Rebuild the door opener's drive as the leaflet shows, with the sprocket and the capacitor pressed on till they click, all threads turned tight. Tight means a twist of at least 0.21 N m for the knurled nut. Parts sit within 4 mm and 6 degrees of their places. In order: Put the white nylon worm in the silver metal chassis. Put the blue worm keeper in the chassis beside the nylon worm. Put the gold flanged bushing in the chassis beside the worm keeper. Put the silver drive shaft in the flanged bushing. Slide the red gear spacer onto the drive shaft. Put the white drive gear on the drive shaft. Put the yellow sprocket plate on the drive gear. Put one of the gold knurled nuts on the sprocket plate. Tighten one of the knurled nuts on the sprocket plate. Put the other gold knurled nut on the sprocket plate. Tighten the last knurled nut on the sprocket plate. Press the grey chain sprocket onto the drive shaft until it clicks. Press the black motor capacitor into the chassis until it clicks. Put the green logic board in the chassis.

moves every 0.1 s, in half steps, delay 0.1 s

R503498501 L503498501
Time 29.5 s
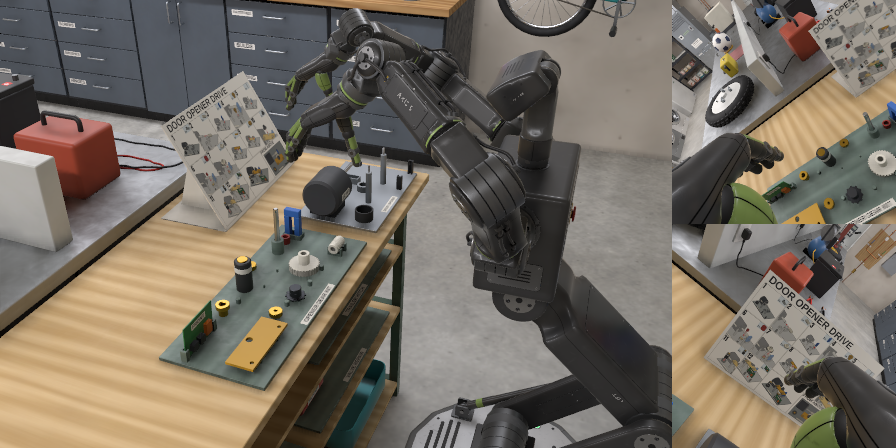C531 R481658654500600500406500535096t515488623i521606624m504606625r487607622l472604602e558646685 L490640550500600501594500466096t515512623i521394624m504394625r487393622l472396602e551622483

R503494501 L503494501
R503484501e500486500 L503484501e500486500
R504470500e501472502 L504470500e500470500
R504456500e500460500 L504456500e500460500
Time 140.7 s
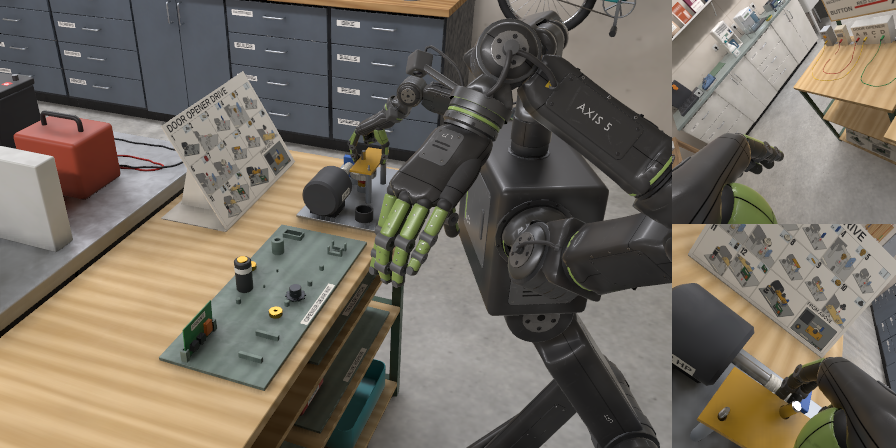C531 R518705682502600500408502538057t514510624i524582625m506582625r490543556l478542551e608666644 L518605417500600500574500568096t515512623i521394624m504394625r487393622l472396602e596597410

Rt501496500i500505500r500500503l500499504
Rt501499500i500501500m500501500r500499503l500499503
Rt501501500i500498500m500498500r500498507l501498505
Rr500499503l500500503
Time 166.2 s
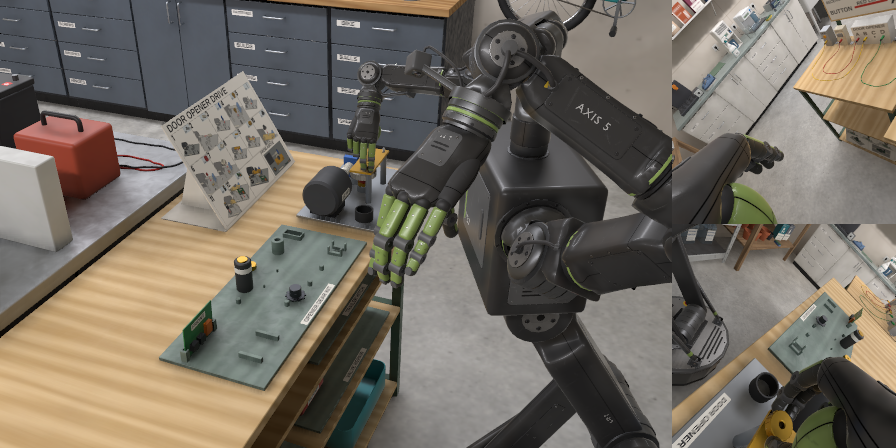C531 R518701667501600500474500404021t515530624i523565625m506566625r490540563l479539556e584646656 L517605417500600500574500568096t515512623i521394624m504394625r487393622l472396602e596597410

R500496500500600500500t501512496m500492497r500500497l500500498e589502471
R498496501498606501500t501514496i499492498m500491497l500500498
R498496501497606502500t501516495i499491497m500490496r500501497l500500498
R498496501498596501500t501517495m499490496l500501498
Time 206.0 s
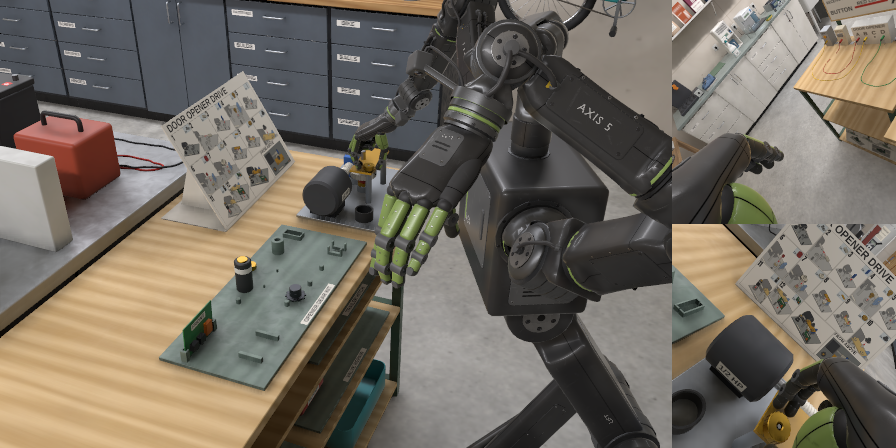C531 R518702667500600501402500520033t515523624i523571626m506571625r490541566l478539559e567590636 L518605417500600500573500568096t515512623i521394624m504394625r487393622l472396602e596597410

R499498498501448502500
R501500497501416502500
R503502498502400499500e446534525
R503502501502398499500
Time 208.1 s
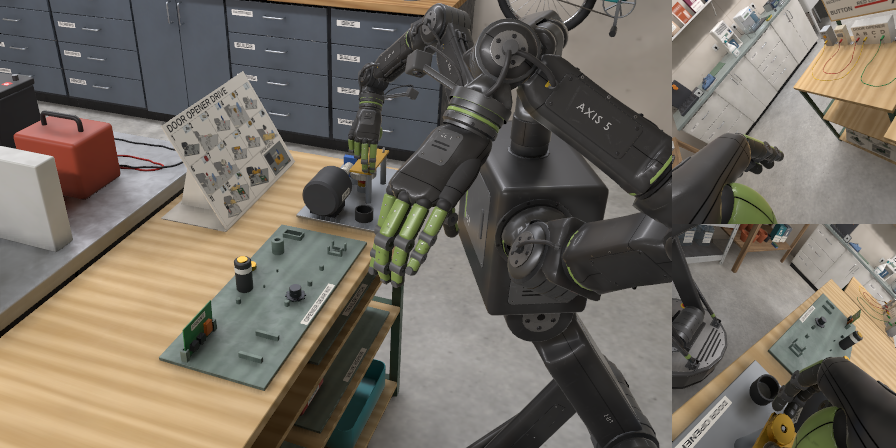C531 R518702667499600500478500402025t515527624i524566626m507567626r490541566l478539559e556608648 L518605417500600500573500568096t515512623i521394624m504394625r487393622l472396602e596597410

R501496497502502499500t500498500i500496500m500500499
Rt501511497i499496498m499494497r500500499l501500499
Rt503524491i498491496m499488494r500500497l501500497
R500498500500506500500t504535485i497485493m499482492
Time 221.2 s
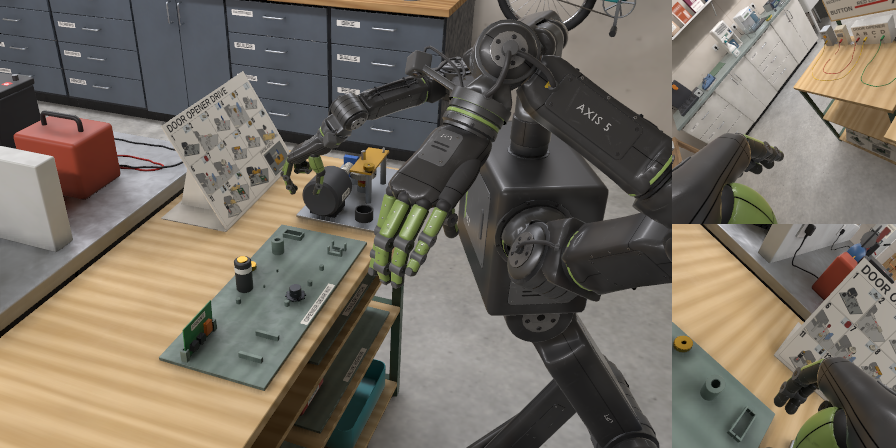C531 R476697623501600500403501523039t515520624i523574625m507574625r490540566l479539559e567642658 L517605417500600500574500568096t515512623i521394624m504394625r487393622l472396602e596597410

R419532410500474500500
R420536412501474502500e394540469
R424540417501476502500e402532463
R433540427501482502500e418532462
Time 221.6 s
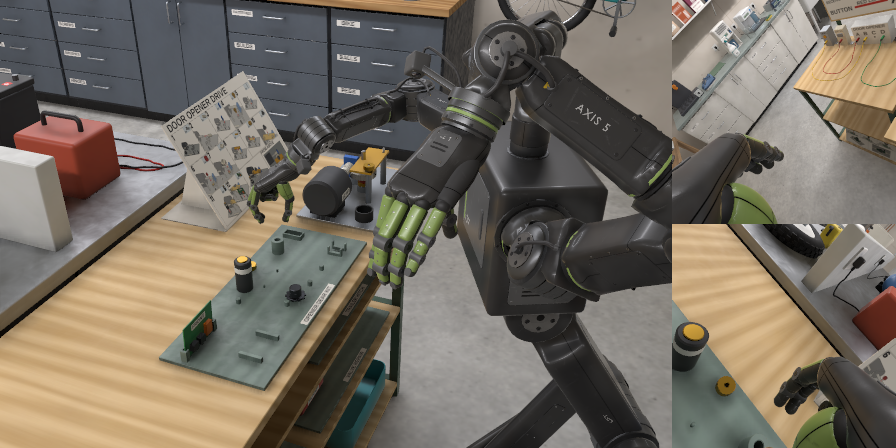C531 R458705604502600501400502505039t515520624i523574625m507574625r490540566l479539559e543652653 L517605417500600500574500568096t515512623i521394624m504394625r487393622l472396602e596597410

R444544439501488502500
R463544460498492501500
R481538479
R495520493
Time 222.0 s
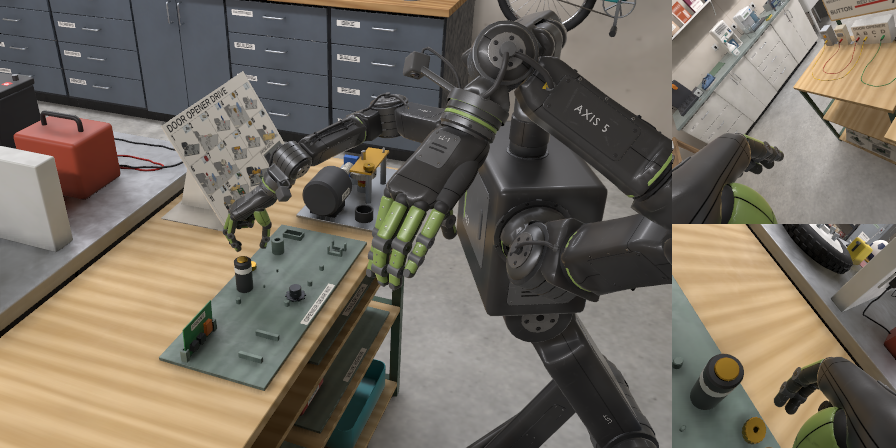C531 R448715592502600501400502496039t515520624i523574625m507574625r490540566l479539559e528659645 L517605416500600500574500568096t515512623i521394624m504394625r487393622l472396602e596597410

R502506499501500502500
hold
hold
hold
hold
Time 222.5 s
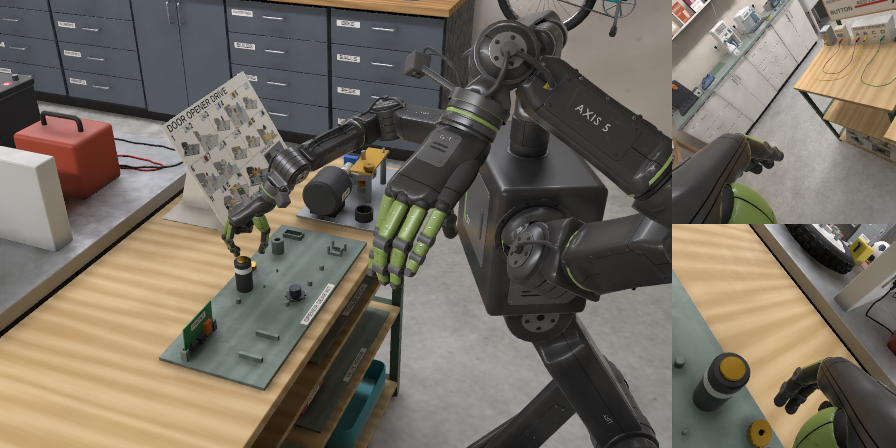C531 R447717592502600502400502496039t515520624i523574625m507574625r490540566l479539559e527660644 L517605417500600500574500568096t515512623i521394624m504394625r487393622l472396602e596597410

hold
R502496503
hold
hold
hold
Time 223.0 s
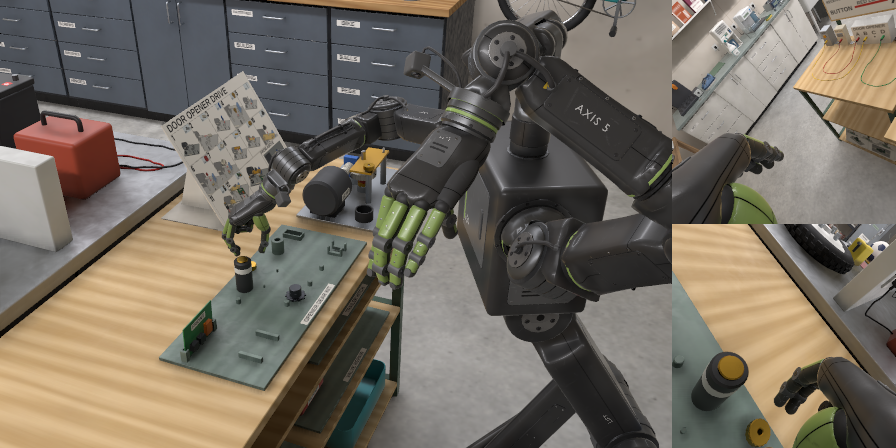C531 R447716592502600502400502496039t515520624i523574625m507574625r490540566l479539559e527660644 L517605417500600500574500568096t515512623i521394624m504394625r487393622l472396602e596597410

R502498499500486500500
R502496499500472500500
R503496501498466501500
R502498499498466501500
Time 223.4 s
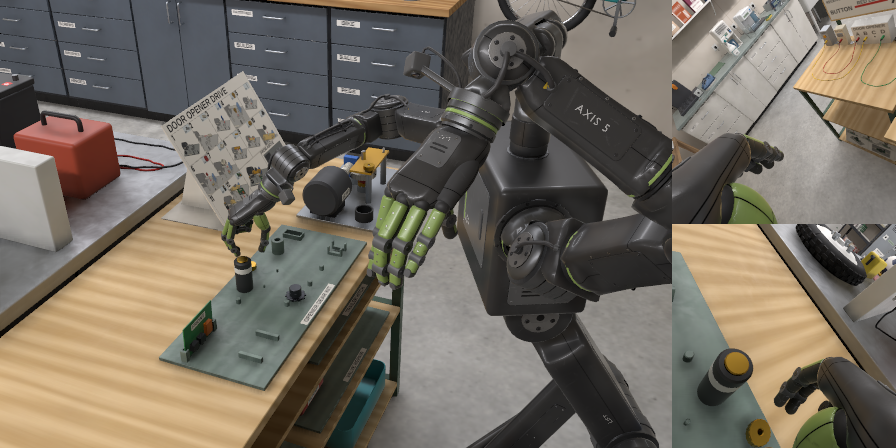C531 R447716592502600502402502483039t515520624i523574625m507574625r490540566l479539559e528659645 L517605417500600500574500568096t515512623i521394624m504394625r487393622l472396602e596597410

R502498499500478500500
hold
hold
hold
R503508501
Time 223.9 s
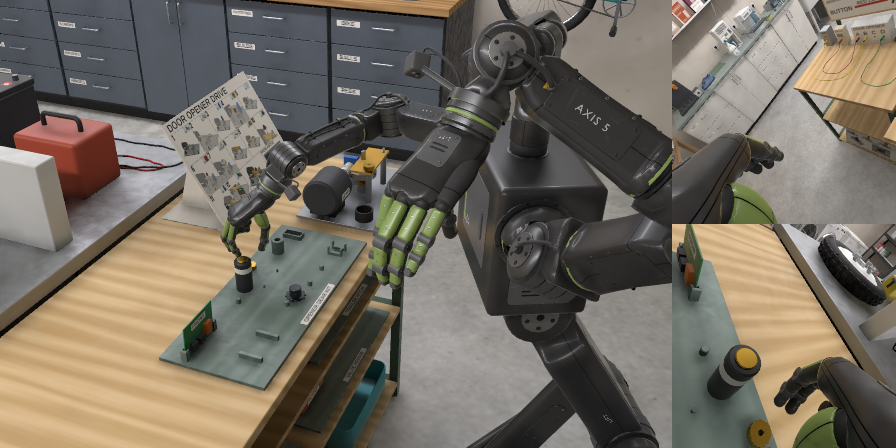C531 R447716592502600501405502470039t515520624i523574625m507574625r490540566l479539559e529659646 L517605417500600500574500568096t515512623i521394624m504394625r487393622l472396602e596597410

R502520499
R502528499499500498500
R500528500
R500526500
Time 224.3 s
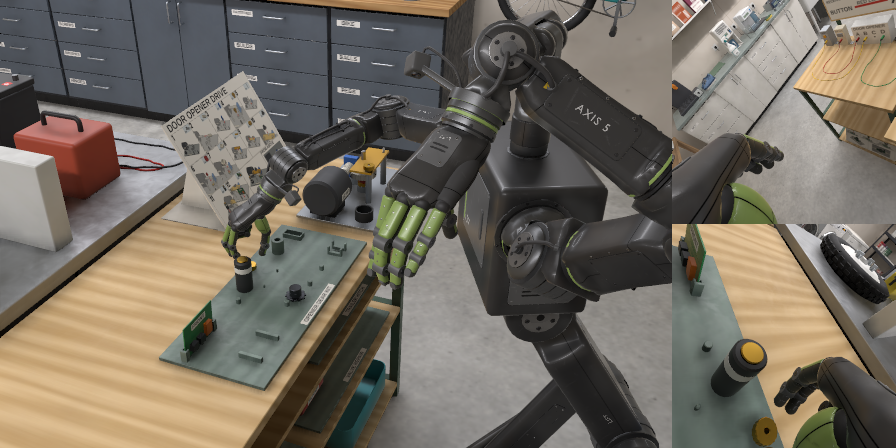C531 R448720592502600501405502470039t515520624i523574625m507574625r490540566l479539559e529660645 L517605417500600500574500568096t515512623i521394624m504394625r487393622l472396602e596597410

R502524499
R502518499
R503514501
hold
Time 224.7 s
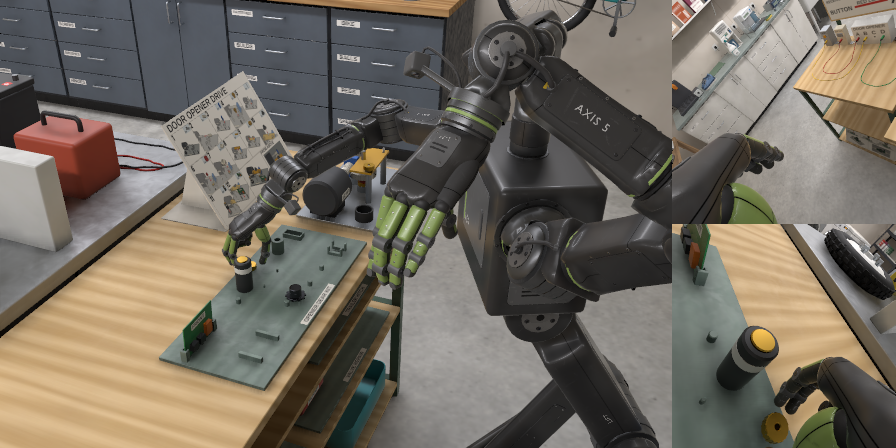C531 R448725592502600501405503470039t515520624i523574625m507574625r490540566l479539559e528662645 L517605417500600500574500568096t515512623i521394624m504394625r487393622l472396602e596597410

hold
hold
Rt500513500i500489500m500488500
R500498500
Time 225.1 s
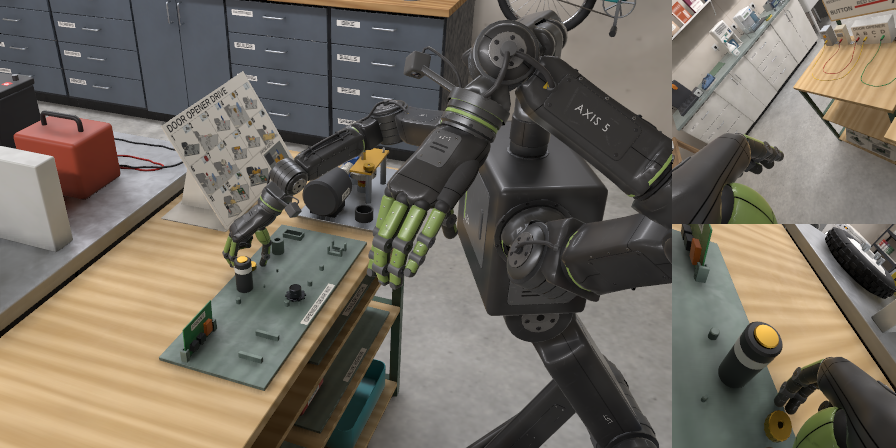C531 R448726592502600501405503470038t515520624i523573625m507574625r490540566l479539559e528662645 L517605417500600500574500568096t515512623i521394624m504394625r487393622l472396602e596597410

Rt500511500i500489500m500489500
Rt501504498i500500499m499500499r500500499
Rt501512496i499498498m499498497r500500497l500501498
Rt502519493i499494497m499494496l501500497
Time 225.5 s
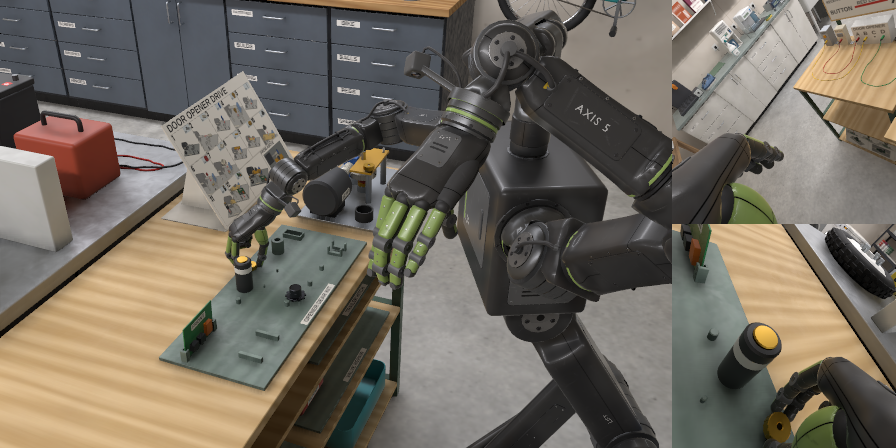C531 R448727592502600501405503470022t515529624i524566625m506566625r490540565l479539559e528662645 L517605417500600500574500568096t515512623i521394624m504394625r487393622l472396602e596597410

Rt501516495i499492498r500500497l501500497
Ri499490498m500491498r500500497l501500498
Rr500500497l500500498
Rm500492497r500500497l500500498
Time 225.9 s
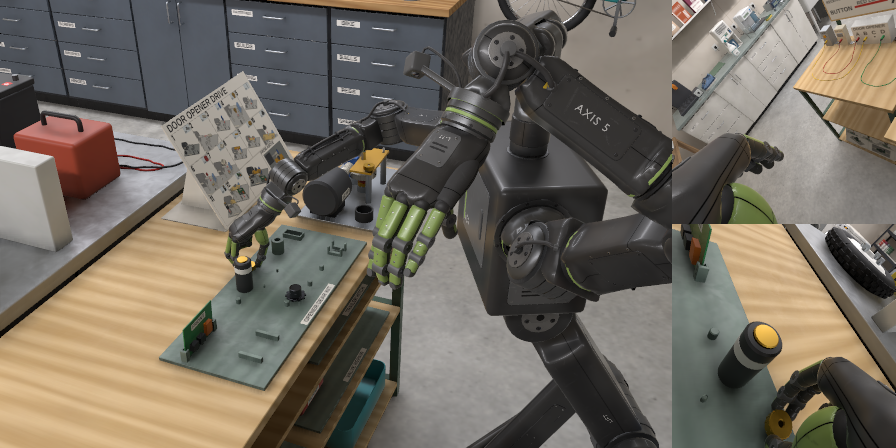C531 R447727592502600501405503470020t515531624i524566625m506566625r490540562l479539556e528663645 L517605417500600500574500568096t515512623i521394624m504394625r487393622l472396602e596597410

Rr500501497l500500498
R503486501
R504466502r500501498l500501498
R516450513500498500500
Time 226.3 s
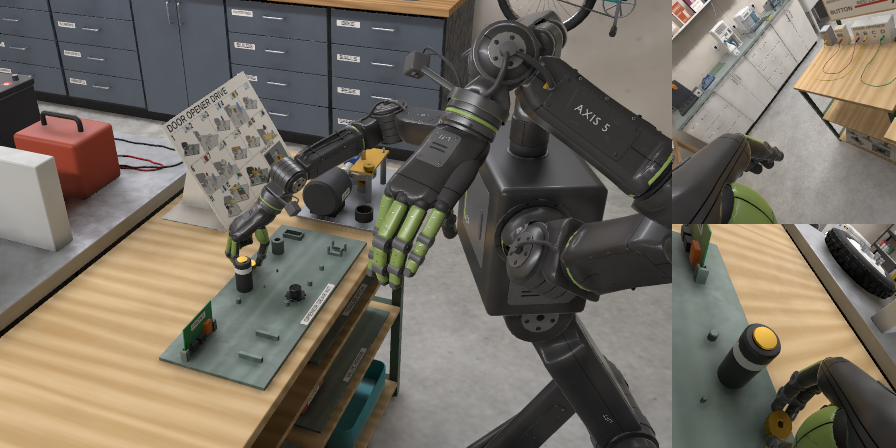C531 R448725592502600501405503470020t515530624i524566625m506565625r490541558l479539553e528662645 L517605417500600500574500568096t515512623i521394624m504394625r487393622l472396602e596597410

R540444531500496500500
R562444552501492502500r500501499l500501499
R577450566500488500500
R582454574500484500500
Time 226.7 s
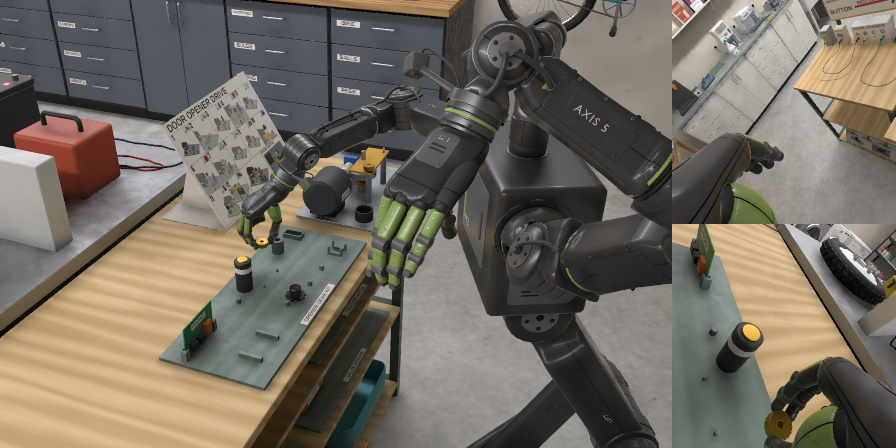C531 R457714600502600502406502466020t515530624i524566625m506565625r490541557l478541552e537656650 L517605417500600500574500568096t515512623i521394624m504394625r487393622l472396602e596597410

R583460579498482501500t500515495r499501499l500501499
R581464580500482500500
R578466582500480500500
R578468585500480500500e597462504
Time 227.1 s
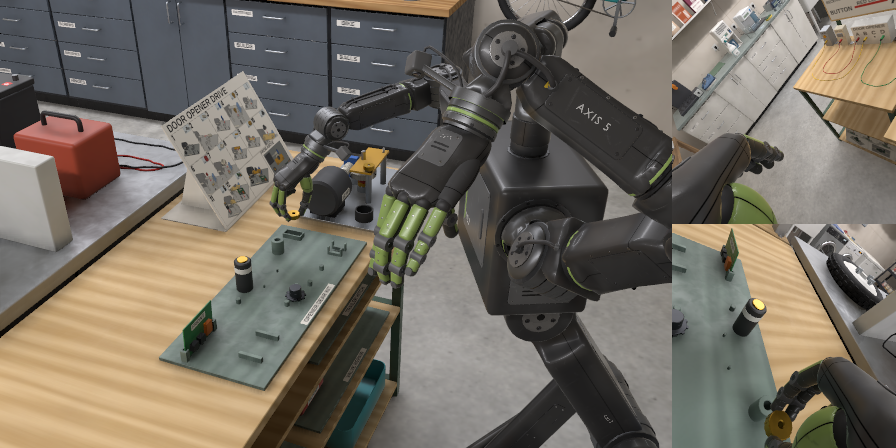C531 R477705618501600501412502452020t515530624i524565625m506565625r490542556l478542551e565643658 L517605417500600500574500568096t515512623i521394624m504394625r487393622l472396602e596597410

R577472588500480500500
R575472589499480498500
R574474590499480498500
R572476591500480500500
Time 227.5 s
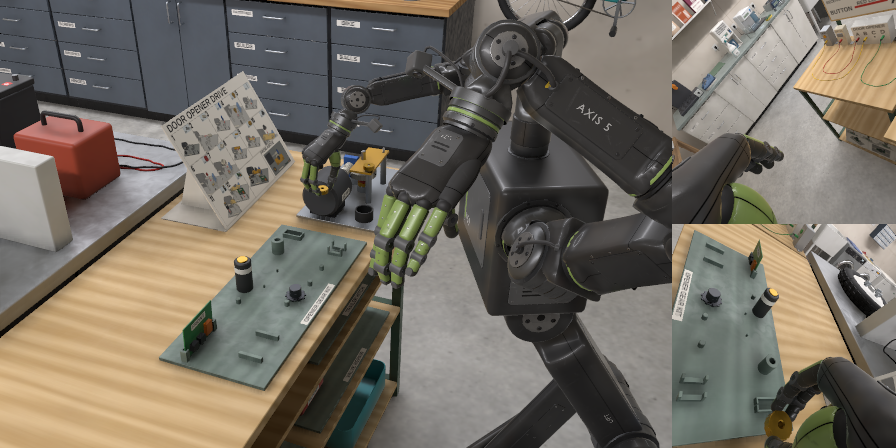C531 R491699635501600500419501441020t515530624i524565625m506565625r490542556l478542551e579638657 L518605417500600500574500568096t515512623i521394624m504394625r487393622l472396602e596597410

R572476594502480499500
R569478593501482497500
R567480595501480497500
R564482597502480499500
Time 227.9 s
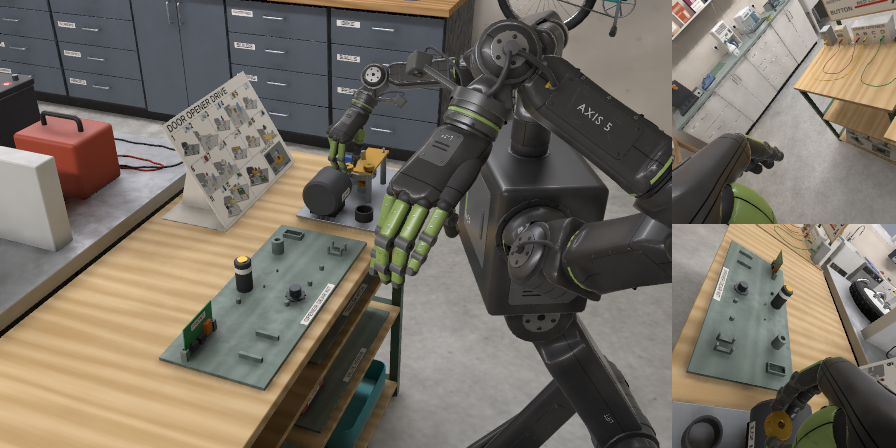C531 R506694654501600500428501430020t515530624i524565625m506565625r490542556l478542551e590636654 L518605417500600500574500568096t515512623i521394624m504394625r487393622l472396602e596597410

R563484600502480499500
R561486599501482497500
R559490600501482497500
R551498596501484497500
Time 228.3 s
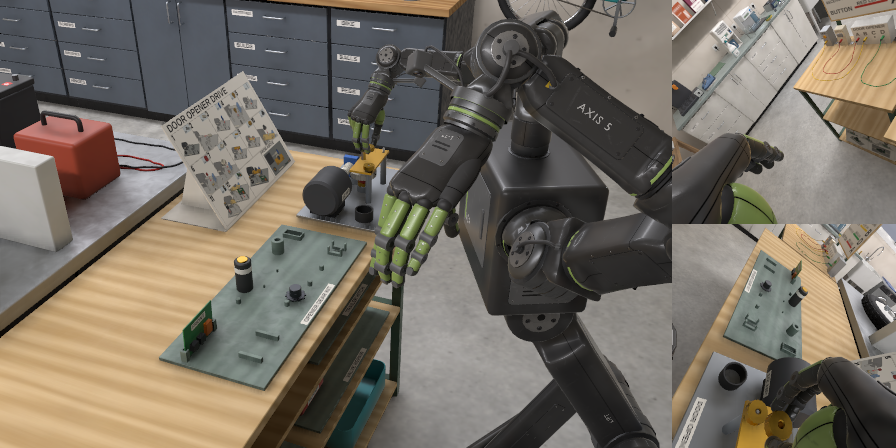C531 R520691676501600500439500421020t515530624i524565625m506565625r490542556l478542551e591637654 L518605417500600500574500568096t515512623i521394624m504394625r487393622l472396602e596597410

R543506587501488497500
R531516566
R519524542503498498500
R509520520
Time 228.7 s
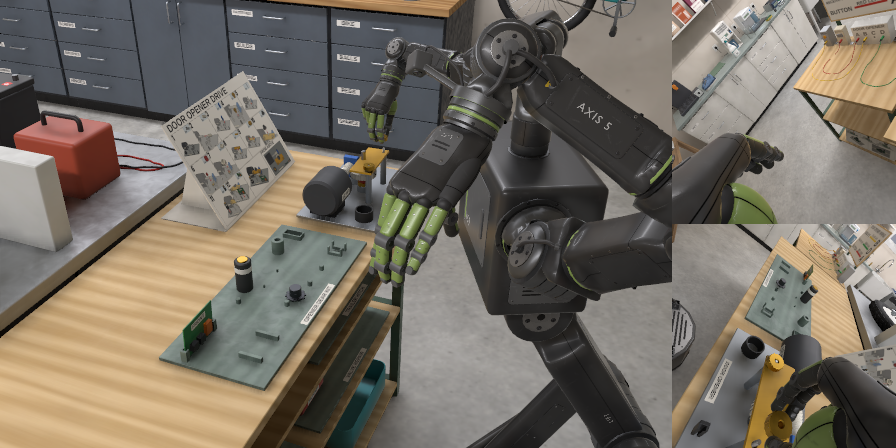C531 R528693693501600499445499417020t515530624i524565625m506565625r490542556l478542551e582640657 L518605417500600500574500568096t515512623i521394624m504394625r487393622l472396602e596597410

R503508508
hold
hold
hold
hold
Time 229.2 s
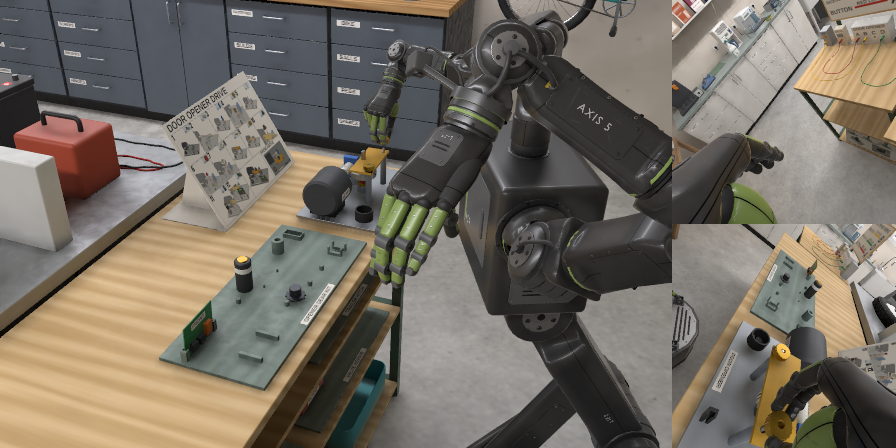C531 R529695694501600500445501416020t515530624i524565625m506565625r490542556l478542551e579640657 L518605417500600500574500568096t515512623i521394624m504394625r487393622l472396602e596597410

R496498498t500515496i498491497r500501500
R494498495
hold
hold
R501498497
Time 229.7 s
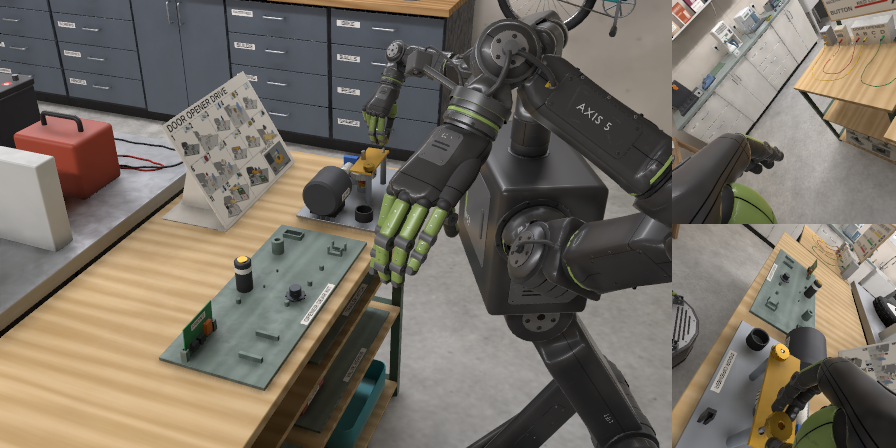C531 R528695694502600500445501416021t514529624i523565625m506565624r490543556l478542551e579640657 L518605417500600500574500568096t515512623i521394624m504394625r487393622l472396602e596597410

hold
hold
R499500496499496498500
R503502493
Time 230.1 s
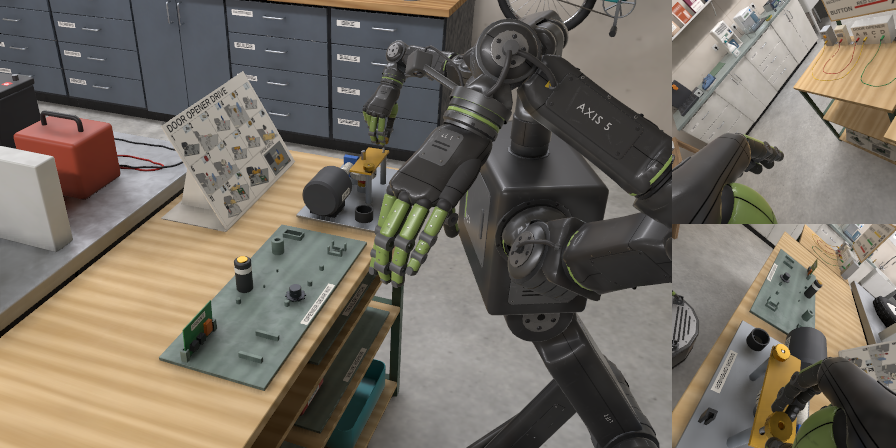C531 R529695694502600500445501416021t514529624i523565625m506565624r490543556l478542551e579640657 L518605417500600500574500568096t515512623i521394624m504394625r487393622l472396602e596597410

R501504494501496497500
R501506497t502516495m501494498
R498508497
R499508498
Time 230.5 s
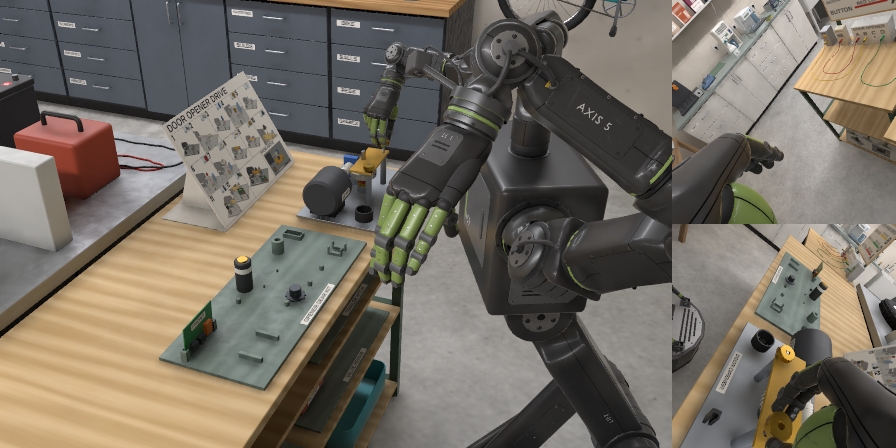C531 R529697693503600500448501415021t514529624i523565625m506565624r490543556l478542551e579641657 L518605417500600500574500568096t515512623i521394624m504394625r487393622l472396602e596597410

R499508498
R499508498
R499508498
R499508498
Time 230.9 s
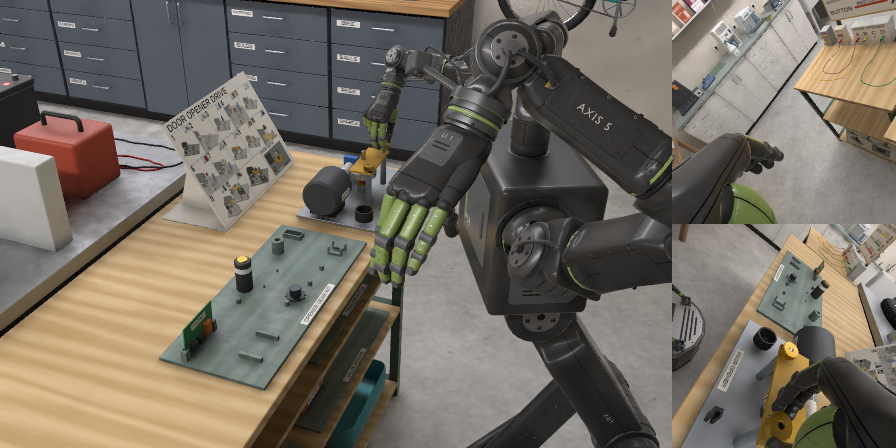C531 R529699693503600500448501415021t514529624i523565625m507565625r490543556l478542551e578641657 L518605417500600500574500568096t515512623i521394624m504394625r487393622l472396602e596597410

R499508498
R499506498
R499496498
hold
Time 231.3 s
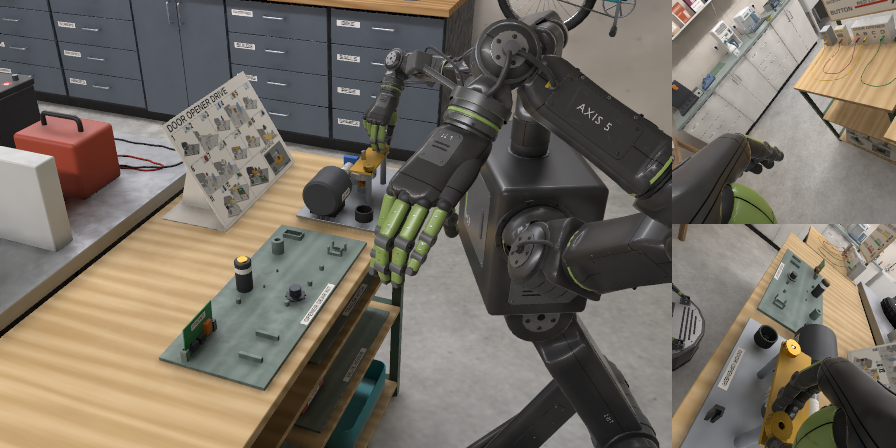C531 R529701693503600500447501415021t514529624i523565625m507565625r490543556l478542551e578641657 L518605417500600500573500568096t515512623i521394624m504394625r487393622l472396602e596597410

hold
R501498497
hold
hold
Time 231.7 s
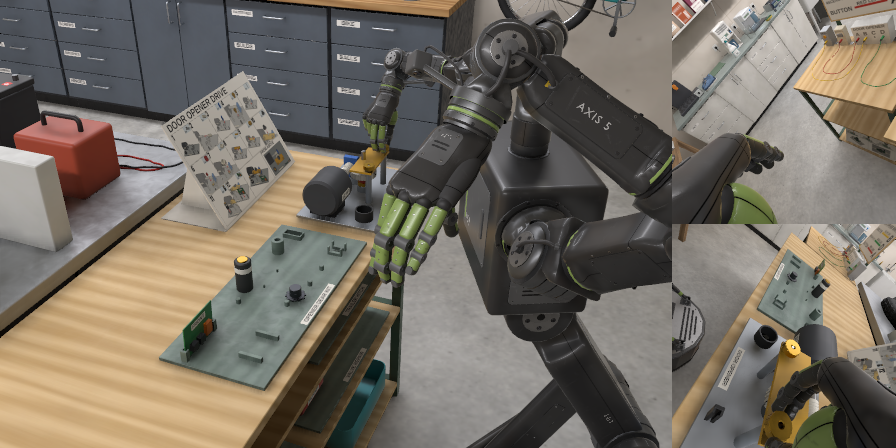C531 R529700693503600500448501415021t514530624i523565625m507565625r490543556l478542551e578641657 L518605417500600500574500568096t515512623i521394624m504394625r487393622l472396602e596597410

hold
hold
Re503514501 Le500500500
Rt503516495
Re504520499 Le500500500
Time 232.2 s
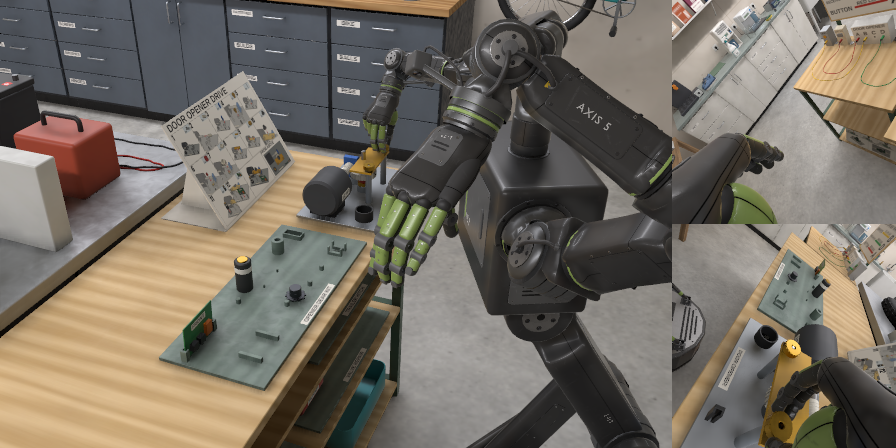C531 R529700693503600500448501415021t514529624i523565625m507565625r490543556l478542551e578642657 L518605417500600500574500568096t515512623i521394624m504394625r487393622l472396602e596597410

hold
Re502522499 Le500500500
R501496497
Re500516500
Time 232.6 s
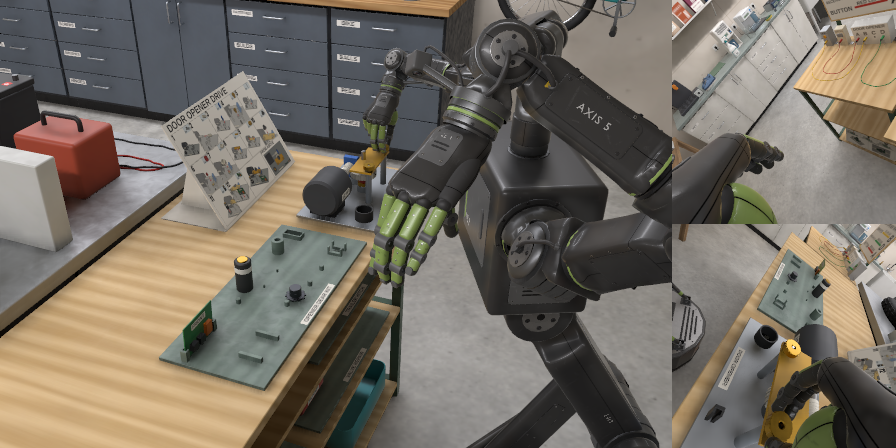C531 R529700693503600500448501415021t514529624i523565625m507565625r490543556l478542551e579647657 L518605417500600500574500568096t515512623i521394624m504394625r487393622l472396602e596597410

hold
hold
hold
R501498497499502503500
R501496497499504506500t503517495i499490497m499493497
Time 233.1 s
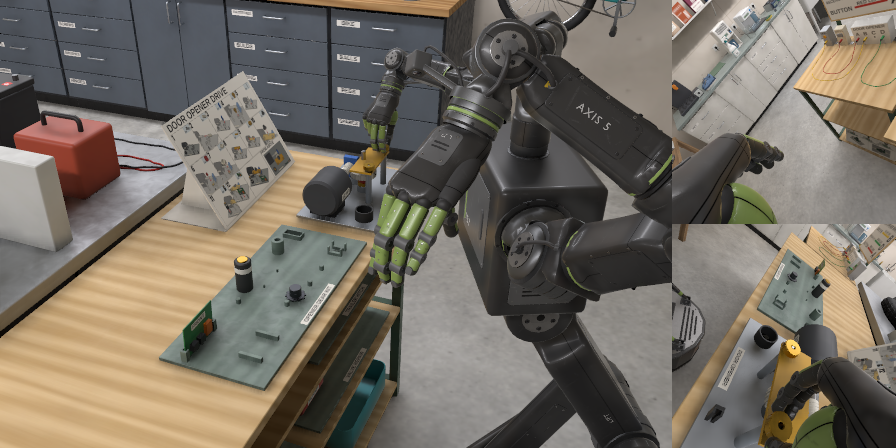C531 R529701693503600500448501415021t514529624i523565625m507565625r490543556l478542551e579648657 L518605417500600500574500568096t515512623i521394624m504394625r487393622l472396602e596597410

R501496497501514504500
R499496498499530503500
R501496497498550501500
R501496497498568501500
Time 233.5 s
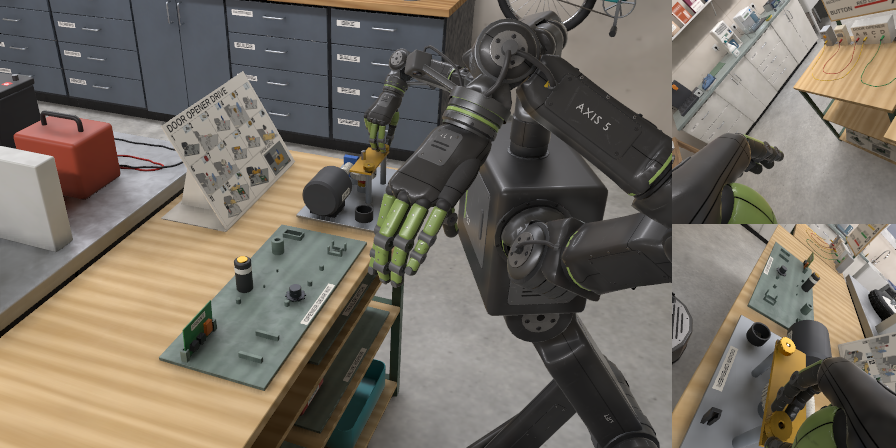C531 R529701693500600499434500424021t515530624i524565625m506565625r490543556l478542551e587649655 L518605417500600500574500568096t515512623i521394624m504394625r487393622l472396602e596597410

R500496500500586500500
R500496500498598501500e593504463
R502494499498602501500
R500494500499600503500
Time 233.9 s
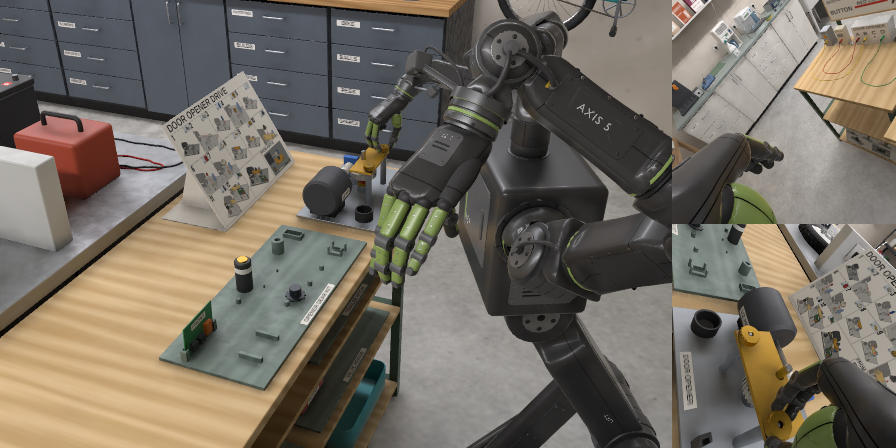C531 R529701693501600499405501470020t515530624i524565625m506566625r490543556l478542551e601650651 L518605417500600500573500568096t515512623i521394624m504394625r487393622l472396602e596597410

R500494500499590503500e555460470
R499494498499580503500
R497496499498574501500
R497496499500570500500e503444493
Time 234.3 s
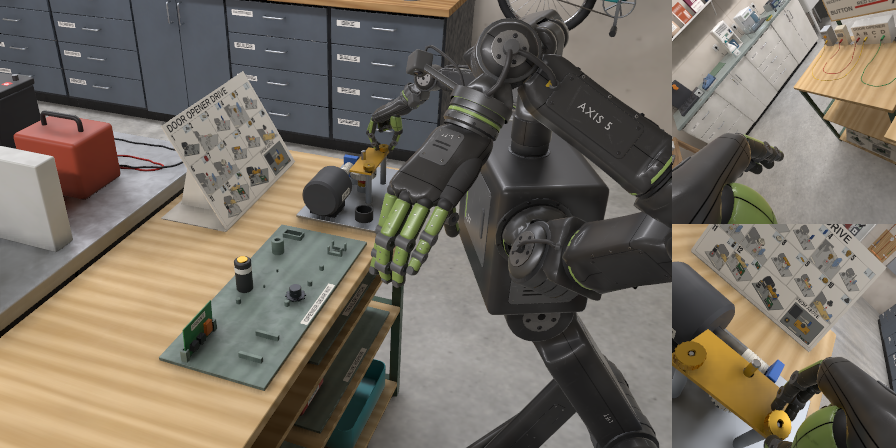C531 R529701693500600499407500536020t516531624i524566625m506566625r490543556l478542551e613642644 L518604417500600500573501568096t515512623i521394624m504394625r487393622l472396602e596596410

R498496497500564500500e494470499
R498496497498564501500
R499498498497572499500e485500510
R499498498497582499500
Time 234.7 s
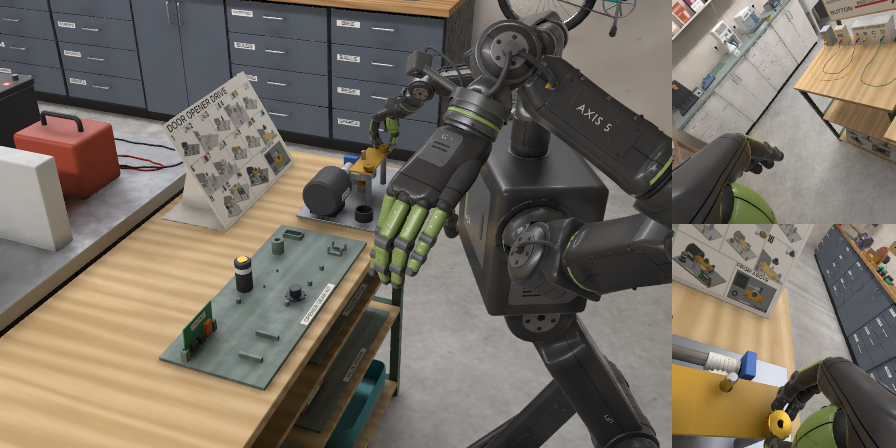C531 R529701693500600500435500576020t516531624i524566625m506566625r490543556l478542551e612633644 L518605417500600500574500568096t515512623i521394624m504394625r487393622l472396602e596597410

R499498498498590501500
R499500498499598498500
R499500498499598498500
R499500498499588498500e428522533
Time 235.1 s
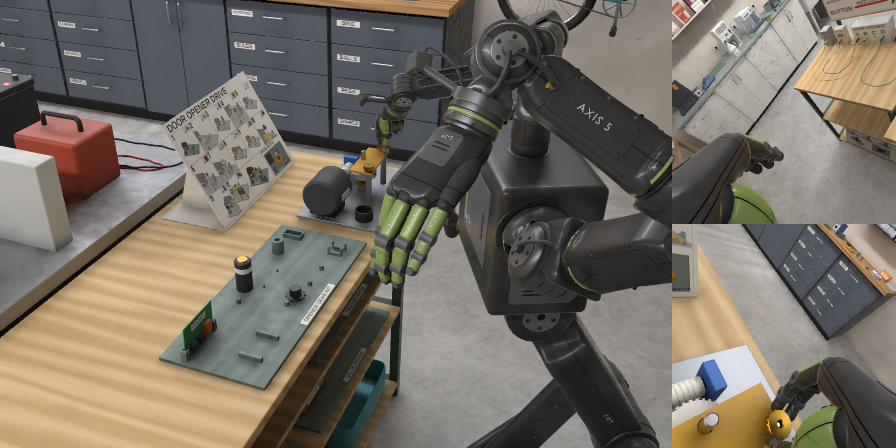C531 R529701693499600500495500600020t516530624i524566625m506565624r490543556l478542551e603635649 L518605417500600500573500568096t515512623i521394624m504394625r487393622l472396602e596597410

R499500498497572499500
R502500499497552499500t500516495i497489497m500493498
R502500499499534498500
hold
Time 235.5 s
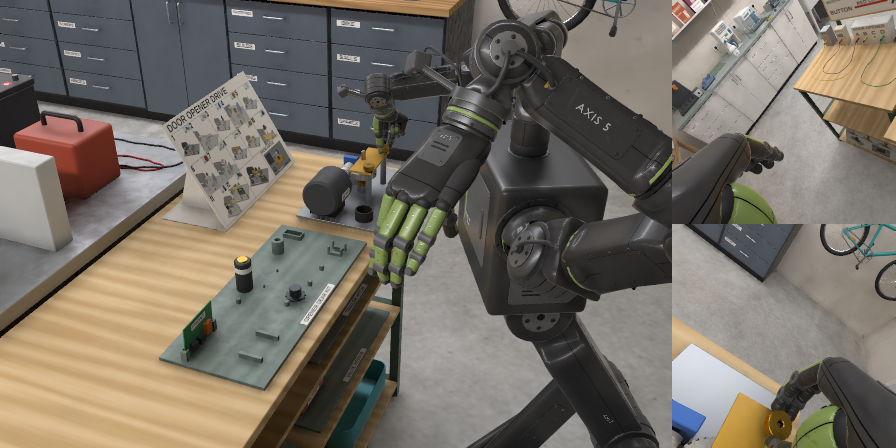C531 R529700693499600501547500588020t516530624i524565625m506565624r490543556l478542551e591638654 L517605417500600500574500568096t515512623i521394624m504394625r487393622l472396602e596597410

hold
R499498498t500514496i499491498m500495499
R497498499500496500500t500505499i500497499m500498500
R497498499500484500500t500499500i500501500m500501500
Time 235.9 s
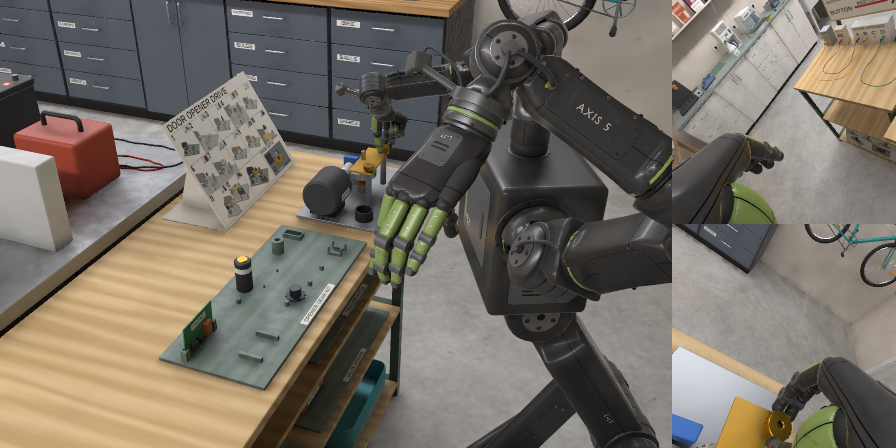C531 R529700693500600501553499585021t515529624i523565625m506565625r490543556l478542551e589639655 L518605417500600500574500568096t515512623i521394624m504394625r487393622l472396602e596597410

R497498499500470500500t500497500i500503500m500503500
R499498498500448500500t500496500i500504500m500504500
R499496498501428502500
R499496498503410501500t500497500i500501500r500499501l500499501
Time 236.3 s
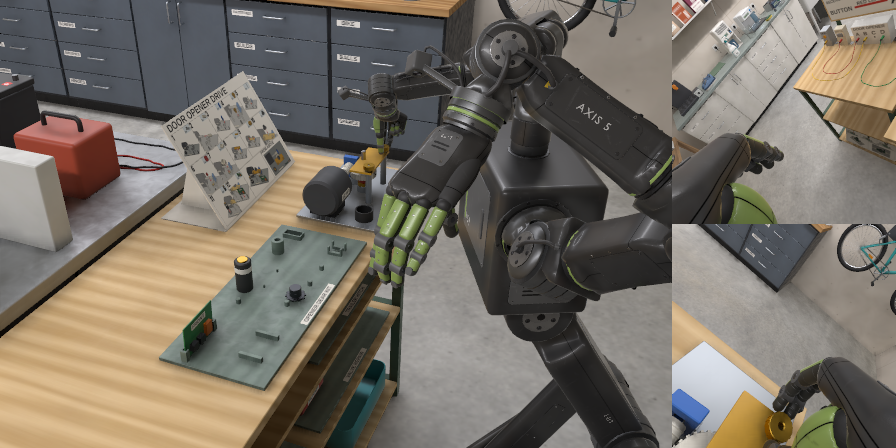C531 R529701694500600500526500597029t516525624i523569625m506568625r490543556l478542551e594637653 L518605417500600500574500568096t515512623i521394624m504394625r487393622l472396602e596597410

R501496497503400501500m500501500r500500503e576490462
R501496497503400501500i500501500m500501500r500499504l501498505
R499496498502404503500i501501500m500501500r500497504l501499503e540462470
R500496500502416503500m500501500r500498505l501499505e512436479
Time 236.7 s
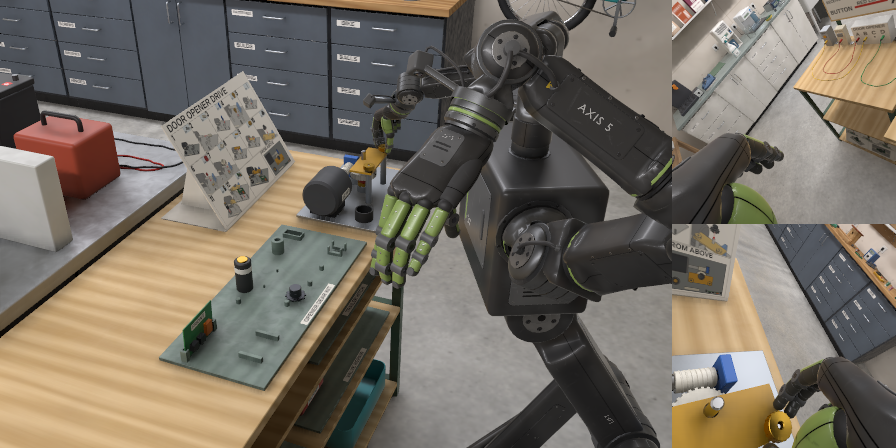C531 R529701693501600499456501590032t516523624i523570625m506570625r490542560l478540554e608634647 L518605417500600500574500568096t515512623i521394624m504394625r487393622l472396602e596597410

R498496501504432502500r500500504l501499504e495442489
R497496502504444502500r500501503l500499504
R499496503503446501500r500500502l500500502
R501496502503442501500
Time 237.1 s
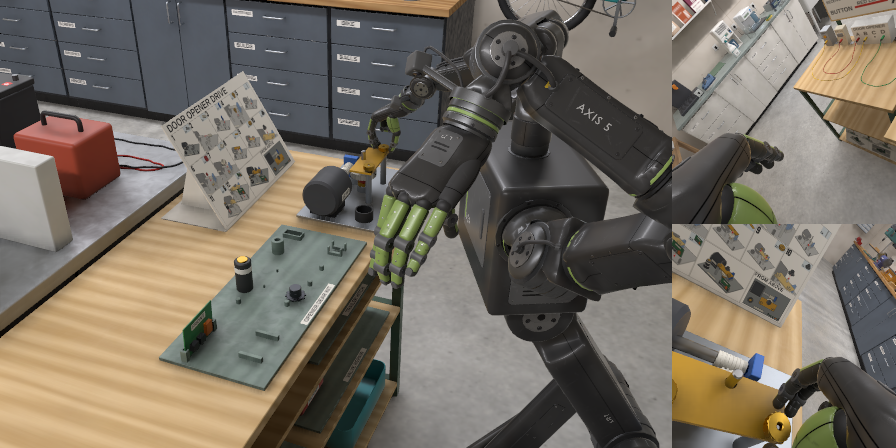C531 R529701693500600500418500558033t516523624i524570625m506571625r490541564l478539559e609625644 L517605417500600500573500568096t515512623i521394624m504394625r487393622l472396602e596597410

R500498500502436499500r500499501
R499500498502430499500r500500501
R496500498502416499500
R496500498502402499500
